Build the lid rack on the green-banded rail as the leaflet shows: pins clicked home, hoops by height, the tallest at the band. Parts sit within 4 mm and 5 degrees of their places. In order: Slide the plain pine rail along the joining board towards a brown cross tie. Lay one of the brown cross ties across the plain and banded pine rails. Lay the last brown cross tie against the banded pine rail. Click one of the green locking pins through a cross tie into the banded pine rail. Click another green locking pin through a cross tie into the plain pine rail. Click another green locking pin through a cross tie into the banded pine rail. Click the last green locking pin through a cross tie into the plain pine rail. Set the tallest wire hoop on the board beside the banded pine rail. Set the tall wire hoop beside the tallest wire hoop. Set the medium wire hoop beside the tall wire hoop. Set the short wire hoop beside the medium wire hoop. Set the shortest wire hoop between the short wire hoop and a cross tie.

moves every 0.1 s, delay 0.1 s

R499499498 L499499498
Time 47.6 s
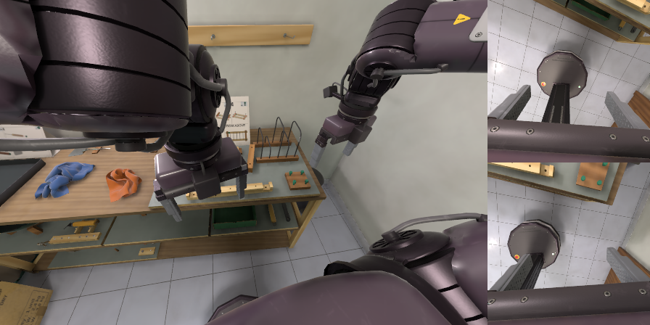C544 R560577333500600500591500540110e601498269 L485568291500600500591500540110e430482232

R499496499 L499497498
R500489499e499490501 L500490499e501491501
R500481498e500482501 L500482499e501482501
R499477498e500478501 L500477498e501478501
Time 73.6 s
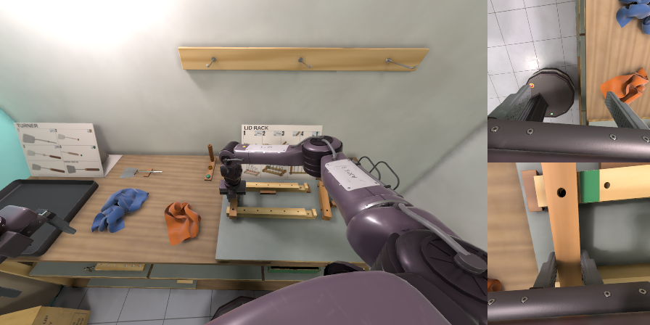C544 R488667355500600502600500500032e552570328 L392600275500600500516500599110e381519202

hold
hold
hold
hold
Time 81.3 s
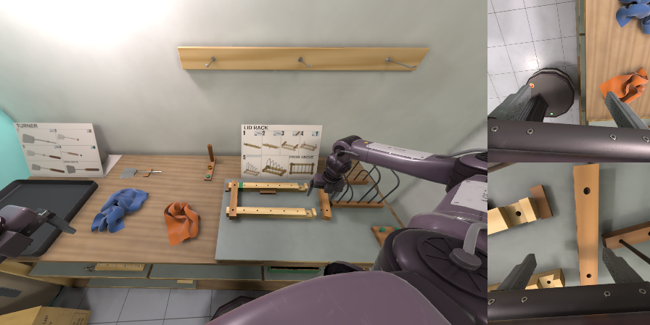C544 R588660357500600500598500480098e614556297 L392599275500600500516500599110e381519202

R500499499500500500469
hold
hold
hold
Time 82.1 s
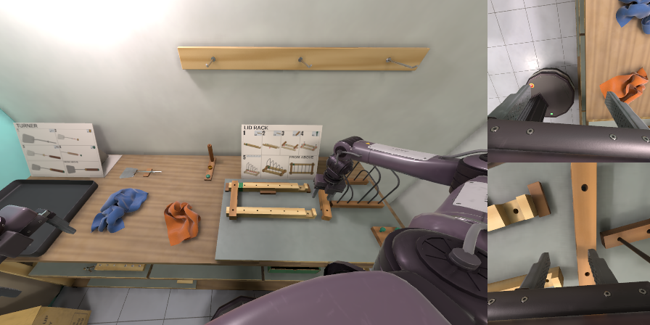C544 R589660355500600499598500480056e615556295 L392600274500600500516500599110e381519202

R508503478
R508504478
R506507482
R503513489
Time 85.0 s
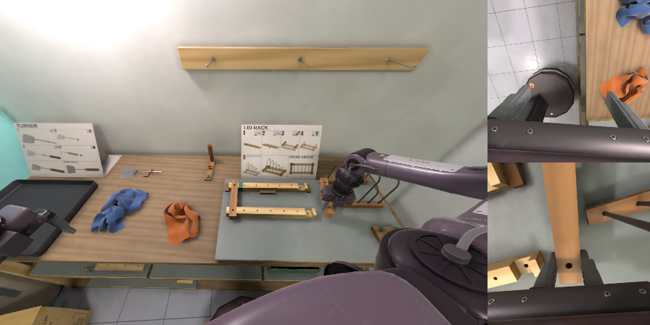C544 R594661343500600500598500480031e620552286 L392599275500600500516500599110e381519202

R503482496500495500500
R507488492500488500500e504500489 Le500500502
R513494487500479500500
R518498483500472500500
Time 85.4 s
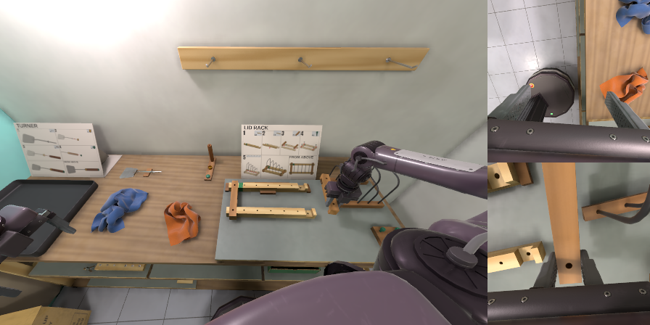C544 R595654342500600500599500489031e622551281 L392599275500600500516500599110e381519202

R520500480500469500500
R520500480501468500500
R521499480501467500500
R521499479500467500500
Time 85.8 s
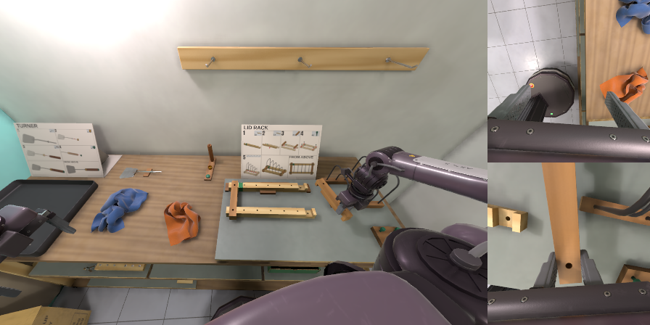C544 R604654334500600500594500535031e624548273 L392599275500600500516500599110e381519202

R520500480500468500500
R520500480501468500500e501493484
R521500480501467500500e501493483
R520501481500468500500e501492485
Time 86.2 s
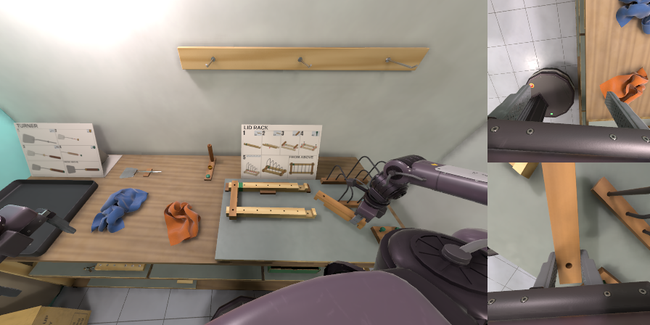C544 R613654326500600500566500575031e625544265 L392599275500600500516500599110e381519202

R517506482500473499500
R513513487501479500500
R507521492500488500500
R502526497500496500500
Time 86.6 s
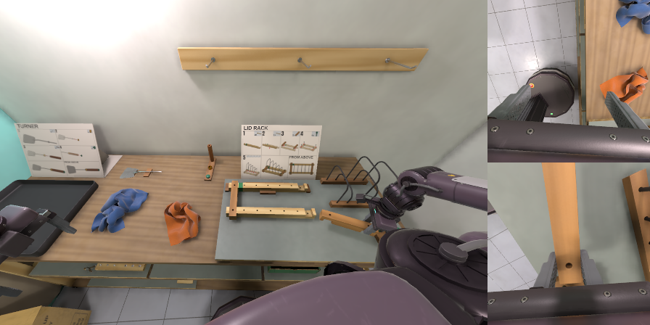C544 R621658319500600500530500596031e625541261 L392600275500600500516500599110e381519203

R500521499
R500513499
R500509499
R499507498500500500519
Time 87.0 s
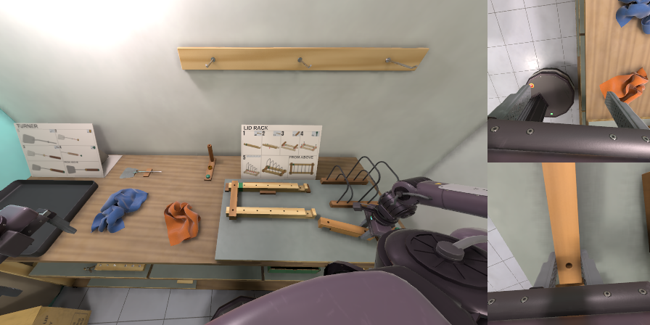C544 R621667319500600500526500597031e625544266 L392600275500600500516500599110e381519202

R499504499
hold
hold
hold
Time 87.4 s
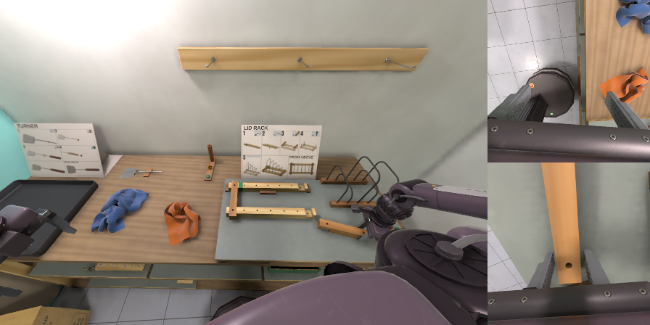C544 R621670319500600500526500597050e625544268 L392600275500600500516500599110e381519203

hold
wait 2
R499490499
R499481499
R494474500
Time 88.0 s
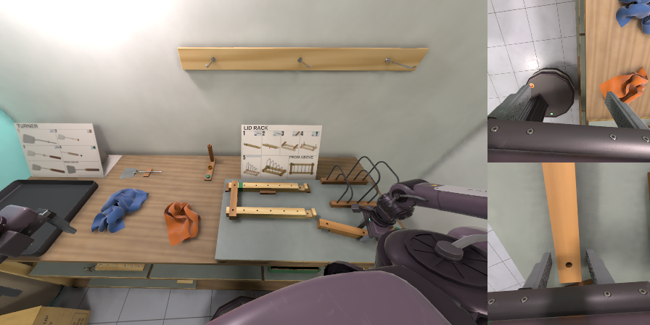C544 R621668319500600500526500597050e625544267 L392600275500600500516500599110e381519202

R487472502500499500506
R478481505e500500497
R472494507500500500500e500507506
R477503506
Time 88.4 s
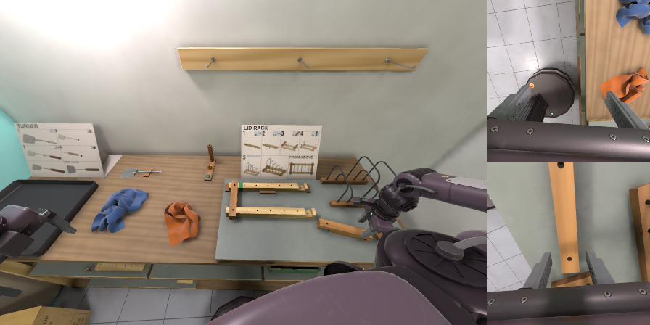C544 R616658320500600500525500597050e625541263 L392600275500600500516500599110e381519203

R486505503
R495503500
hold
hold
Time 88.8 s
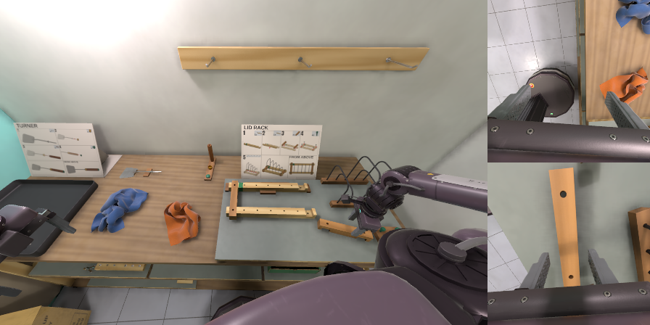C544 R609659322500600500525500597056e625543266 L392599275500600500516500599110e381519202

hold
hold
hold
hold
R499506499
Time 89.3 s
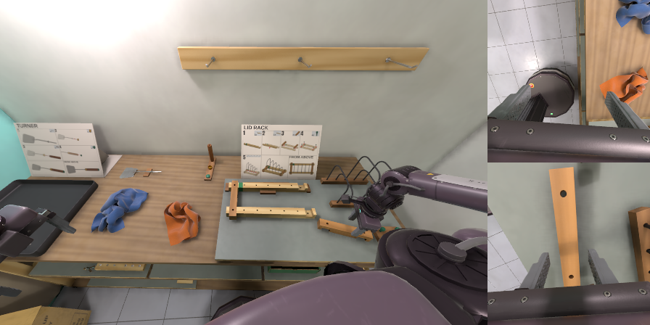C544 R609659322500600500526500597056e625543266 L392599275500600500516500599110e381519202

R499513500
R500516500
R500517499
R500515499
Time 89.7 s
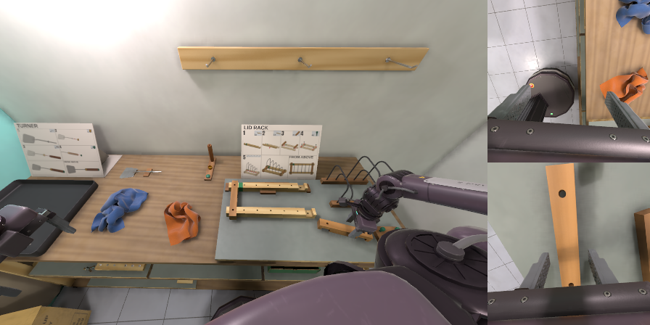C544 R609665322500600500526500597056e625544269 L392599275500600500516500599110e381519203

R499511498
R500505499
R500501499
hold
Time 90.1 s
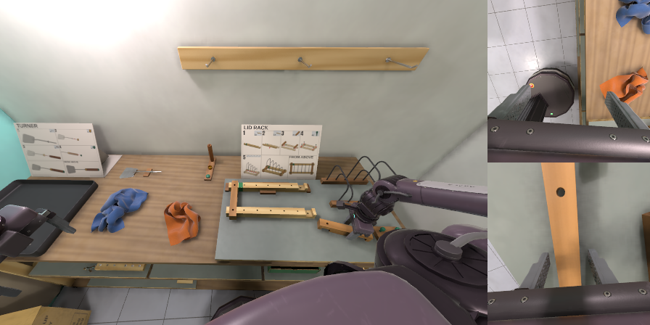C544 R609670322500600500526500597056e624546272 L392599275500600500516500599110e381519202

R499499499500500500460
R499499499500500500460
R500499499500500500460
R500499499
R500499499500500500460
R500499499500500500464
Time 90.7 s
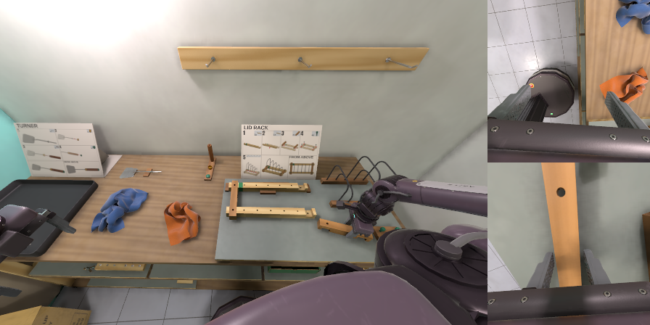C544 R609670322500600500526500597036e624546272 L392599275500600500516500599110e381519202

hold
hold
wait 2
R499488499
R499476499501501500500
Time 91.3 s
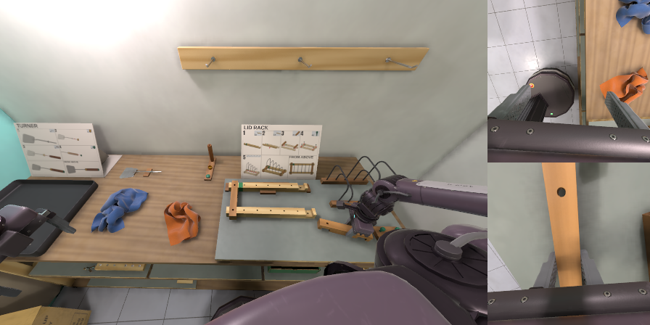C544 R609669322500600499526501597032e624546272 L392599275500600500516500599110e381519202

R497467501501503500500
R493465504500507500500e502498485
R483477514499517500500
R473491524500527500500
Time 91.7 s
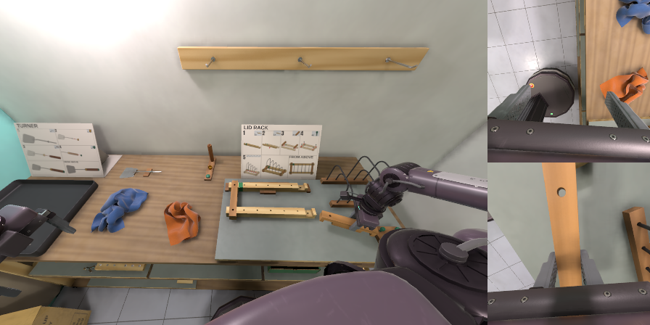C544 R607656324500600500534499594032e625543266 L392599275500600500516500599110e381519203

R469499528500531500500
R469500528500532500500
R469499527500533500500
R468498527500533500500
